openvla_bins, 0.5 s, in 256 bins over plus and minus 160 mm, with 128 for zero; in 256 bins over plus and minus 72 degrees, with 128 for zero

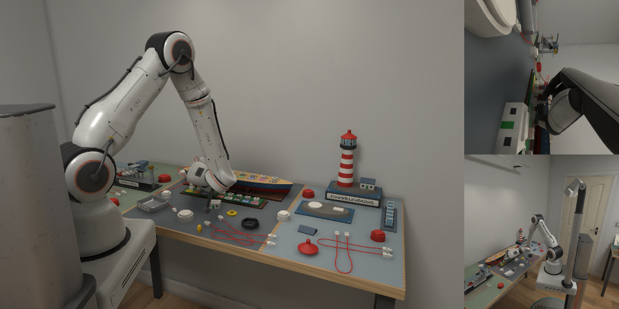R -95 127 1314, 25 32 91, -86 -35 37, 0, tips 24 53 154, 26 80 155, 9 64 89, -14 61 79, -32 59 72. Base. Camera 534, -2 -96 -29

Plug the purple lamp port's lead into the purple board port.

129 130 128 128 128 128 0 128 128 128 128 128 128 128 128 128 128 128 128 128 128 128 128 128 128
